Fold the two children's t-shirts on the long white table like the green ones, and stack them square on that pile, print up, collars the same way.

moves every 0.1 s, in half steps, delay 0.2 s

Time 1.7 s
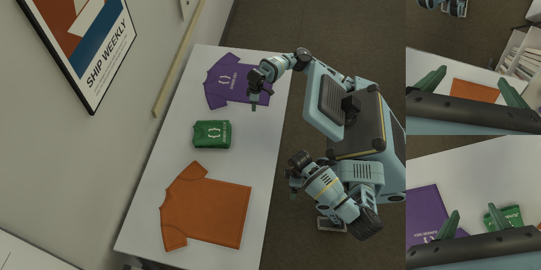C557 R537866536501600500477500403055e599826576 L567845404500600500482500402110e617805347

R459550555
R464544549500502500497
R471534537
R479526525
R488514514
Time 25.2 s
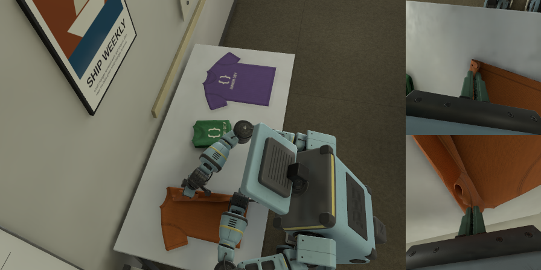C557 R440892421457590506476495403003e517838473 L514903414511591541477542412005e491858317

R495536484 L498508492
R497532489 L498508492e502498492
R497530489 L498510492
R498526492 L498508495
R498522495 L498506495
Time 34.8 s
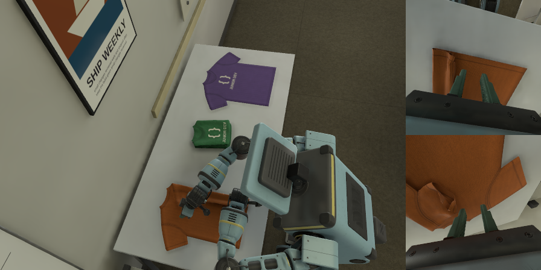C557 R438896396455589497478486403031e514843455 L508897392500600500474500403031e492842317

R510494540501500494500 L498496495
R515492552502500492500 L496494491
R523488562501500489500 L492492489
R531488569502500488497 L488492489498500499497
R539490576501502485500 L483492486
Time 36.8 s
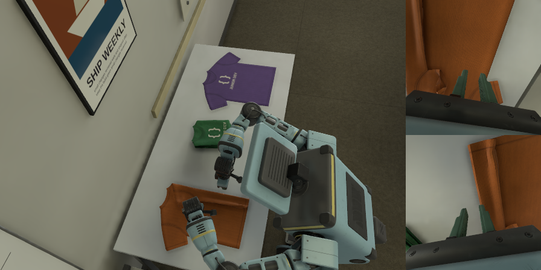C557 R496893425499600500475500403025e526834494 L453893380501600500475500403025e492843316

R526510414 L433510493
R519510415 L445510493
R513510414 L451508494
R509510412e478500418 L455508494
R505508416e484500421 L466508495
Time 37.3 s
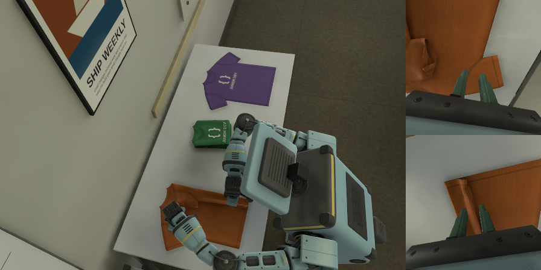C557 R504895402500600500475500403025e518835475 L434895377501600500475500403025e490846326

R500508425e489502428 L475508496
R498508437e493504442 L482508495
R495504447 L488504498
R495504459 L494504499
R496504470 L496506498
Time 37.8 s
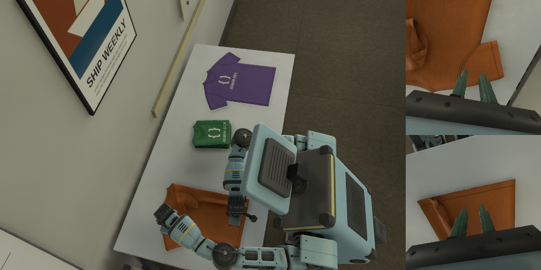C557 R505897383500600500475500403025e516835459 L427897375501600500475500403025e490847332

R497502485
hold
hold
hold
hold
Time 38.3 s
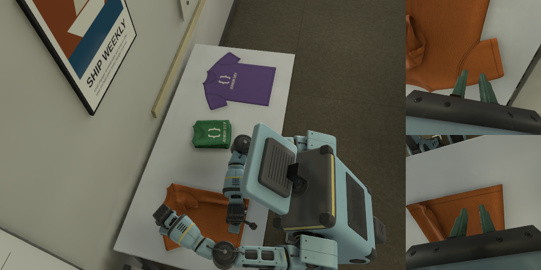C557 R504898377500600500475500403025e515836452 L426898375501600500475500403025e490847333

B500505500
B500513500
R499500497 B500521499
B500526499
B501528499
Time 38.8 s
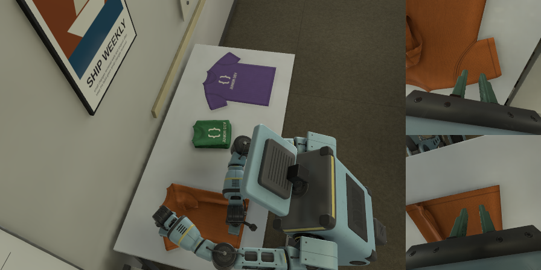C557 R503898374500600500475500403025e515836450 L425898372501600500475500403025e490847331

B501527500
B500522500
B500515499
hold
hold
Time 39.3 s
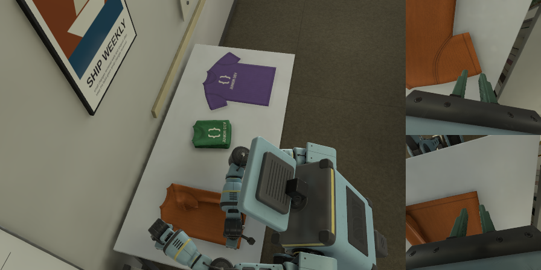C557 R500898360500600500475500403025e512836436 L422898358501600500475500403025e487847317

hold
hold
hold
hold
hold
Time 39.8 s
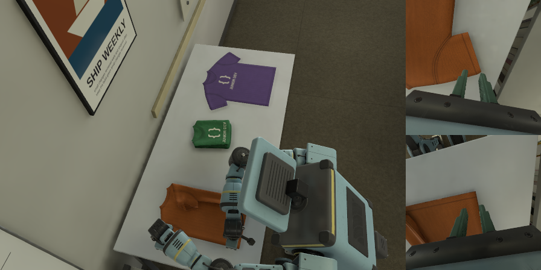C557 R500898360500600500475500403025e512836435 L422898358501600500475500403025e486847316

R500514500 L500512500
R501528498 L499526497
R501536498 L497536496
R500538500 L497538496
R502538501 L499536497
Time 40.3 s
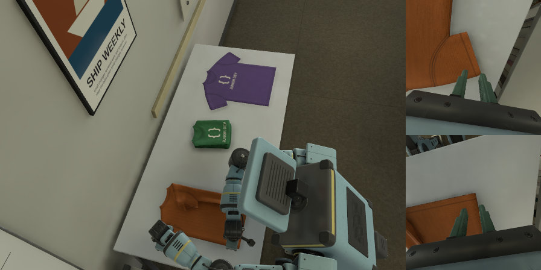C557 R500903360500600500475500403025e512838435 L422903358501600500475500403025e486850315

R501532498 L499530497
R500518500 L501518498
hold
hold
hold
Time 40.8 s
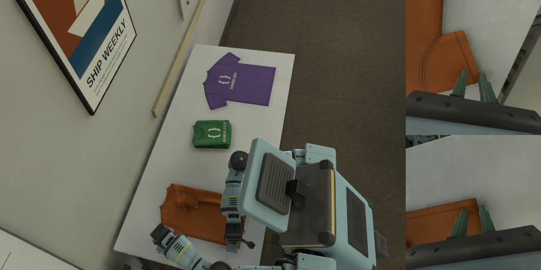C557 R500910360500600500475500403025e511842434 L422909357501600500475500403025e486853315

R500502500
R500504500 L498504499
R500506500 L500506500
R500506500 L500508500
R500506500 L500506500
L500506500
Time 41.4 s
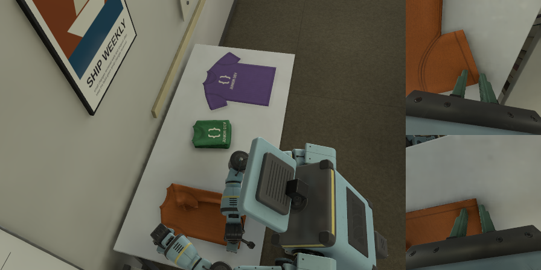C557 R500910360500600500475500403024e511842434 L422910357501600500475500403025e486854315

L500508500
L500508500
R500506500 L499508502500500500500
R501506503 L501508503
R502506505500500500494 L502508505500500500494
R502506505 L502508505
R502506505500500500492 L502508505500500500495
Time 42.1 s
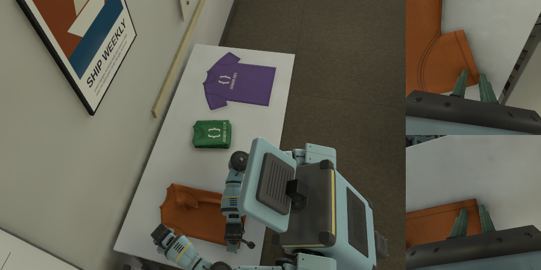C557 R501910360500600500475500403024e511842435 L422911357500600500475500403024e486854315

R500506504 L502508505
R500506504498500499497 L502508505501500498495
R501506507 L502508508
R501506507501500498497 L502508505500502500497
R501506507 L502508505
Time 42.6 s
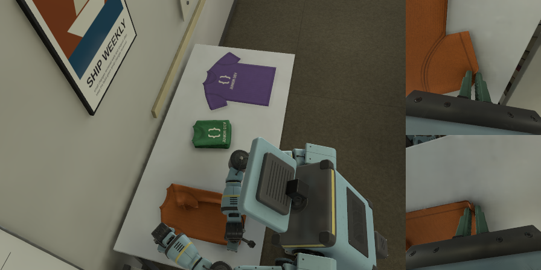C557 R501910361500600499474499403009e511842436 L422911359500600500475500403009e486854315

R500506504500500500495
L501508503
hold
hold
hold
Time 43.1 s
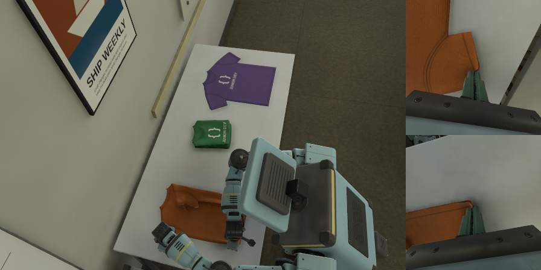C557 R501910362500600500474499403002e511842437 L422911360499600500474500403002e486854316

L501510503
hold
L501508503
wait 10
L500510500
hold
R499508502 L502508501
hold
R499506502
hold
L500510500
hold
L500508500
hold
hold
hold
L500510500
hold
hold
L500508500
hold
hold
L500510500
hold
hold
R499508502 L500508500
hold
R499506502
L500510500
hold
hold
L500508500
hold
hold
L500510500
hold
hold
hold
R499508502 L500508500
hold
hold
hold
R501506503 L501506503
R501504503 L502500505
R500500504 L504494509500500500500
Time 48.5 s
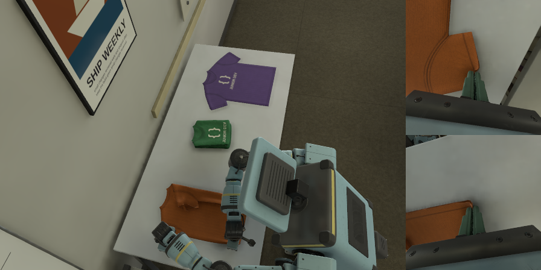C557 R501910362500600499474499403002e511842437 L422911360499600500474500403002e486854316

R502498505497500501500 L505488512
R502494505 L504482514501500503500
R501492507497500501500 L504476518
R502490508497500501500 L506472519501500503500
R502488508496500500500 L506470522503500504500
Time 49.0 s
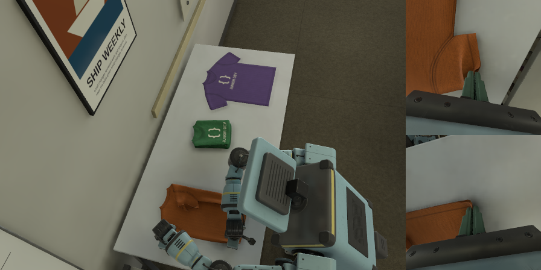C557 R501909363499600498474498403002e511842440 L423908363498600500474500403002e486853317

R501488510496498500500 L508468527503498504500
R503488511495498502500 L507466529503498504500
R504488514 L510464533501500503500
R505488512495500502500 L511466531501500503500
R503488511 L510466533503500504500
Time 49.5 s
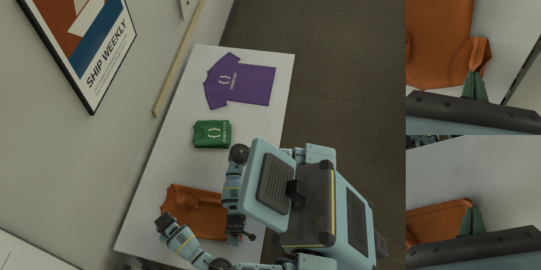C557 R502906366499600494475494403002e511841444 L425900369495600502475501403002e486849318

R502488513496500500500 L509466534502500505500
R504488514496500500500 L510466535
R504488514495500502500 L510466535501502503500
R504486514495500502500 L510464533502500505500e507474517
R504486514495500502500 L510466533502500505500
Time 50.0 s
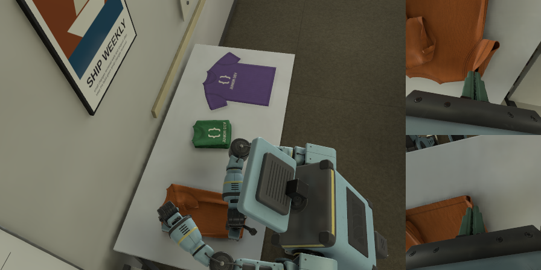C557 R503903369498599490475490404002e512839451 L427889379492600503475501403002e487844325

R504488514495500502500 L510468535502500505500
R504490514495500502500 L511472538502500505500
R503492515492500502500 L512472541503500506500
R505492516489500503500 L513478543505500507500
R505498516489500503500 L511494542504500509500
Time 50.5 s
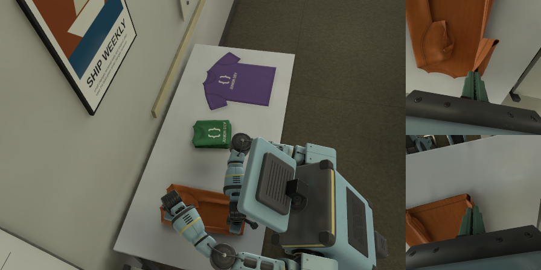C557 R504899373496599485475484404002e514839459 L430881389486599504475501403002e489839331

R503502515490500501500 L512508541502500508500
R503508515492500502500 L511524538503500506500
R505512516492500502500 L511532538503500506500
R503514515493500501500 L511536538502500505500
R503512515493500501500 L510532537502500505500
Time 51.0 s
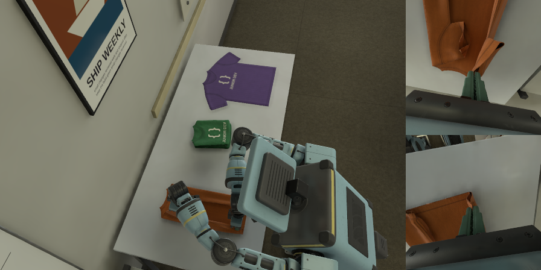C557 R505900377493597476476475406002e517842468 L433882400479598508475502403002e490841335

R504512514495500502500 L510534533502500505500e503510515
R504512514495500502500 L511534533503500506500
R503512511494500503500 L511534533503500506500
R502512513494500503500 L510536533503500504500
R502510513493500501500 L510536533503502504500
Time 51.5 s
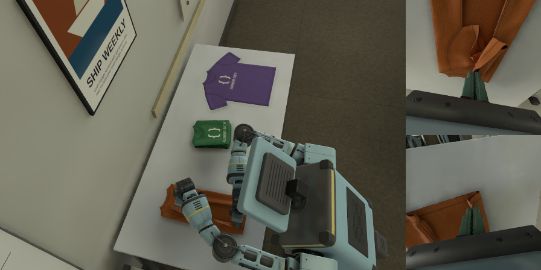C557 R506903381493595470476470408002e518845473 L435890409474596509475502403002e490843339

R503510511493500501500 L508534532502500505500
R503510511495500502500e511508522 L507532529502500505500
R502510508495500502500e510504519 L507530524502500505500
R501508507495500502500 L506526519502500505500
R501508507495500502500 L506524519503500504500
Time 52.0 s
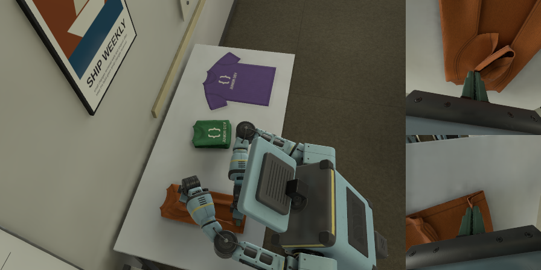C557 R507906384491593465477464410002e521848479 L438900417470595511474503403002e492849344

R503508506495500502500 L506522515503500504500
R502506505 L503516511503500504500
R501504503497500501500 L502512508501500503500
R501504503 L501510507
hold
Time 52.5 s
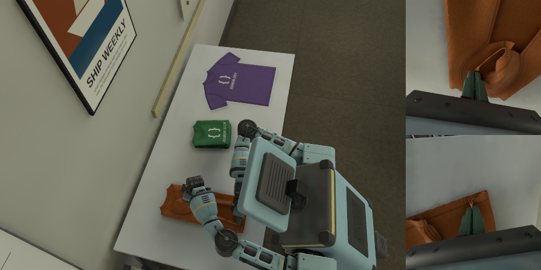C557 R507908386490591461477459412002e523850483 L439906422466593512474503403002e492852346

hold
hold
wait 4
R500498500 L502496505
R501496503 L504494509
R502496505 L506494515
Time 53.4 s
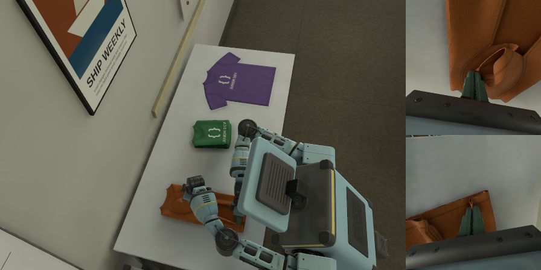C557 R507908386490591460477459412002e524851484 L439907423466593512475503403002e493853348

R501498507 L503494515
R501500507 L504498518
R503500506 L505502516
R503502504 L504506514
R501502503 L503506511
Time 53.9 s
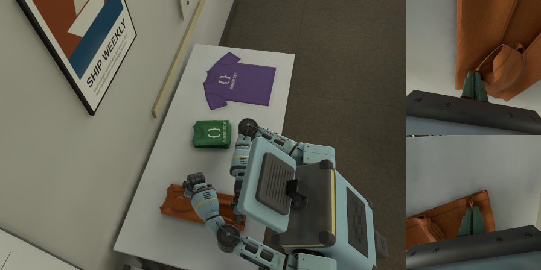C557 R508908388489591460477459412002e525851485 L440905426466593512475503403002e495852352

L501504507
L501502503
R500502500
hold
hold
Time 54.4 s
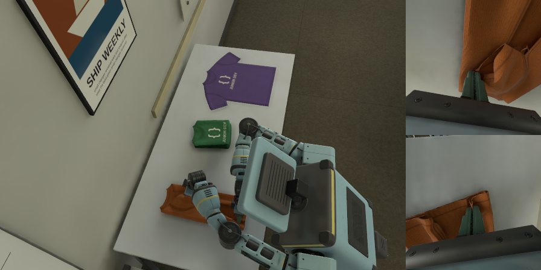C557 R508908388490591460477459412002e525851486 L441907429466593512474503403002e496853354

hold
hold
R499498502501500498510 L500500500502500501506
R501498503504500497500 L499500502502502501510
R501498503508500498500 L499498502503502499500
R503496504510500499507 L501498503504502500507
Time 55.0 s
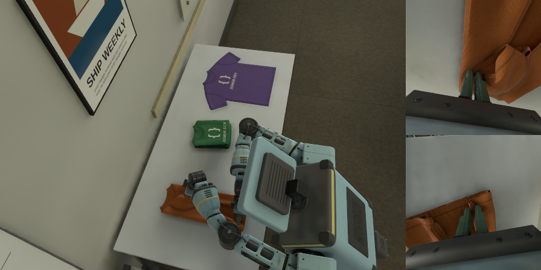C557 R508908389490591461477460412012e525851486 L441907429465593513474504403012e496853354

R502496508513500498500 L501498503504502500500
R504496514516500495503 L501496503507504499503
R508498527519500494500 L504492509510506499500e492494482
R510494540519502494503 L506490510511506497503e492492485
R512484541513512493500 L509478500506508497500
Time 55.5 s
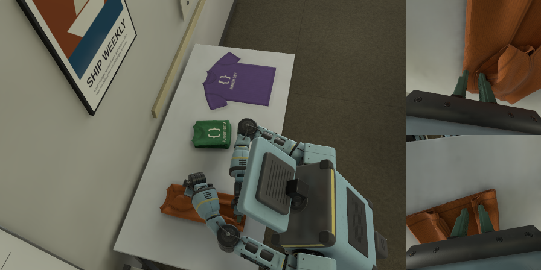C557 R509907392493596474476473407022e523846482 L441906430466592520471510405022e494853350

R509470534504522493503 L509468487501510498503
R508464527498526495500 L514464474496512498500
R507466524497528494500e523476524 L518466467495514497500
R506476522497528494500 L519476465493518496500
R506488519497528494500 L521486466490522497500
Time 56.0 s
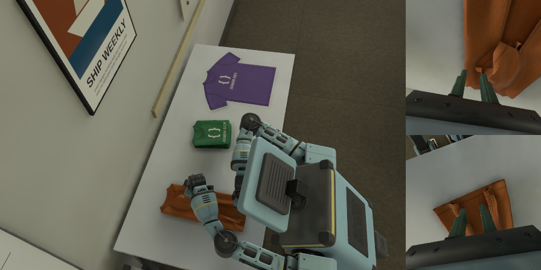C557 R511901401495598479460479411028e527842487 L444899427470592524463512408028e492850345

R505494516497528494500 L524492465488524498500
R506494515497528494503 L524492463488524498504
R504494514497530494500 L527494462488524496500
R504496514497530494504 L530496462488524496500
R505496512497528494500 L530496462488524498500
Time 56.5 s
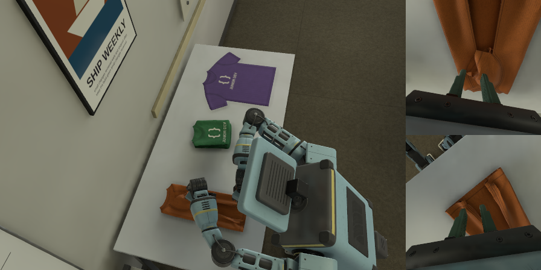C557 R513897405495597478436479426031e532839492 L450895418477595520445504417032e489847335

R504498509497528494500 L532496463488524498500
R502498508497528494500 L533498463488524498500e497488469
R502498508497528494500e511492508 L533500463488526496503e496488473
R504498509497526494500 L534500466490526497500
R504500509497526494500 L536502467492526498500
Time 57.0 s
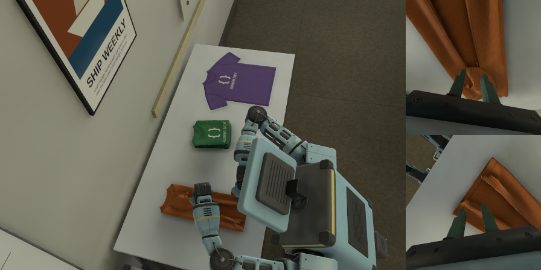C557 R514897408494597476416482449032e536839496 L460894407484598514425497434035e487844324

R503502506497526494500 L538502468492528498500
R504502505498526495500 L539502469493528496500
R504500505499526493500 L539502469493528496500
R503500506498526492500 L539502469493528496500
R503502506497526494500 L541502470493528496500e500496475
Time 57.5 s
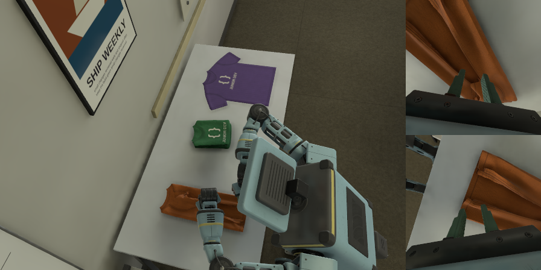C557 R515897410494597476405487471032e537839498 L471894398490599511411496456035e487844316

R504502505497526494500 L544502469493528496500e501492478
R504502502497526494500 L546502470493528496500
R502502501497526494500 L547502471493528496500
R502502501498526495500e503490499 L548502474492528498500
R502502501498524495500 L550504475494528499500
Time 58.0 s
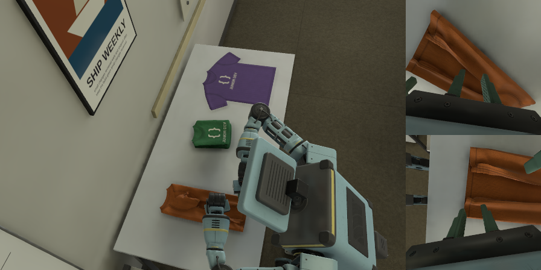C557 R516897411494596474401492494032e539839499 L481895391495600507402497478035e487843311

R502502501498520495500 L550506475496528498500
R500504500498516495500 L551508477497528496500
R500504500500514496500 L549508481499524497500
R500504500499512497500 L545510484499522497500
R501504498499512497500 L540512485498520499500e500502496
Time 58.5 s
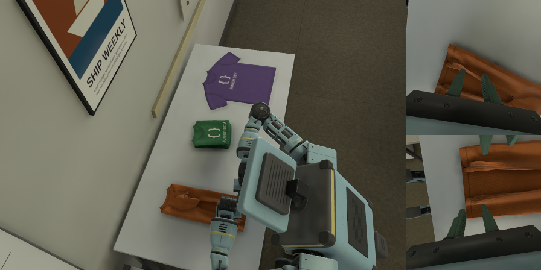C557 R516898411494596474401497513032e539838499 L495896385498600504400498505035e487844307

R500504500499510497500 L536510488498518499500e500498496
R500502500499508497500 L531508489498514499500e499500493
R500502500498506499500 L526508489498512499500
R500504500500506500500 L520506493500510500500
R502504501501504498500 L514504496501506498500
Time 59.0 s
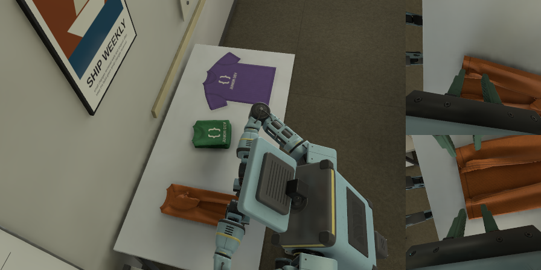C557 R516899411494596474403500523032e539838499 L505899382500600504402499521035e487845305

R500500500 L508502498
hold
hold
hold
R500512500 L497510501
R499524502 L496522500
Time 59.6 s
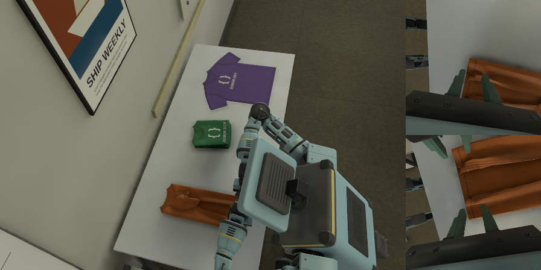C557 R516899411494597475403501525032e539838499 L508899381501600504403500525035e487846305

R499530502502500501500 L495530502498502499500
R496532503 L495532502
R497530501503500499500 L496532500
R499526502 L496526500
R500514500 L498516499500500500497
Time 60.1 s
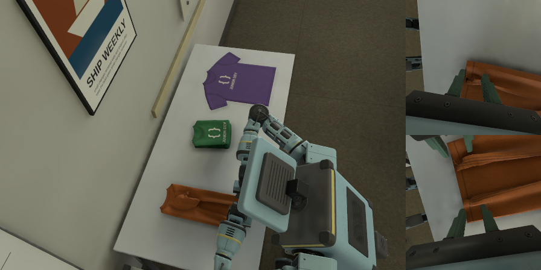C557 R516905412493597475403500525032e538842499 L507905381501600503403500526035e487850305

L500506500500500500508
R500500500 L500500500
hold
hold
hold
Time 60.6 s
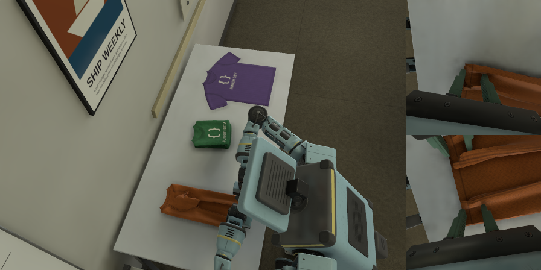C557 R516908412494597476403500525032e537843498 L507909381501600503403500526033e486852305

R500502500 L500502500
R500504500 L500504500
R500506500 L500506500
R500506500 L500506500
hold
R498504499 L500504500
L500506500
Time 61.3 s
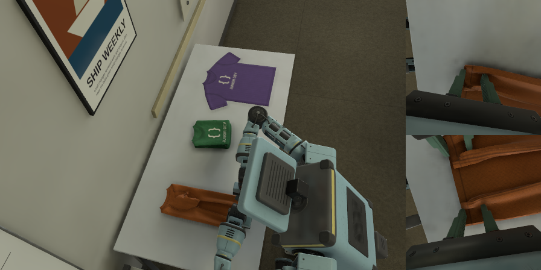C557 R516909412494597476403500525032e537844498 L507910381501600503403500526033e486852305

hold
R500504500
hold
R498506499
R497506501 L497506501
R496504500500500500496 L495506502500500500495
R495504502 L495504502
R495504502500500500495 L495506502500500500491
R495506502 L495506502
R495506502502500501495 L495506502500500500497
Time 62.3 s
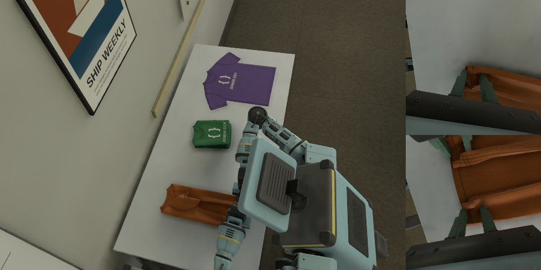C557 R515909412494597476403500525028e537844498 L506910381501600503403500526028e486853305

R492504502 L492506502
R492506502500500500494 L493506501500500500494
L495506502
R495504502500500500496 L495506502500500500495
R494506503 L495506502
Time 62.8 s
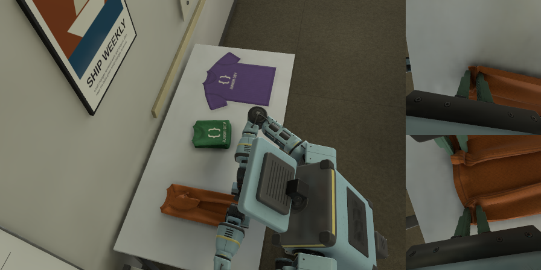C557 R514909412494597476403500525013e537844498 L505910382501600503403500526014e486853305

R494506503500500500497 L495504502500500500497
R494506503 L495506502
R495506502 L495506502
hold
hold
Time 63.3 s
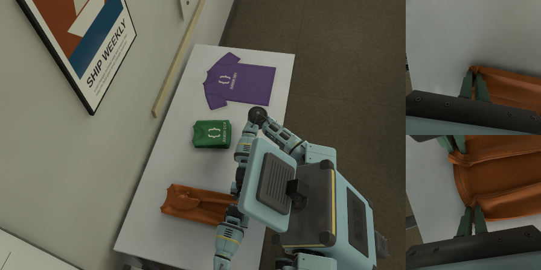C557 R513909412494597476403500525007e537844498 L504910382501600503403500526007e486853305

R497504501
hold
hold
R499506502
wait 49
R497500501502500501500 L498500499
R497492501501502503500 L497490501499500502500
R497478501501500503500 L497478501501500503500
R499466502503500504500 L497466501503500504500
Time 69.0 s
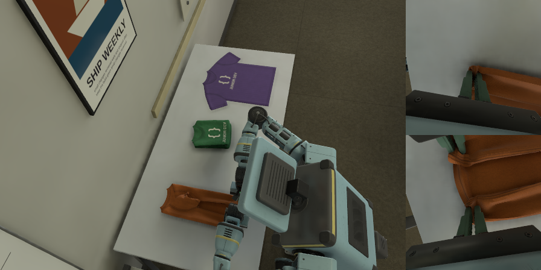C557 R512909412494597476403500525007e537844498 L503910382501600503403500526007e486853305

R499456502502500505500 L497456501502498505500
R497452501502500505500 L497450501
R497448501502500505500 L497448501500500504500
R496448500502500505500 L495448502502502505500
R497448501e510468499 L496448503502500505500
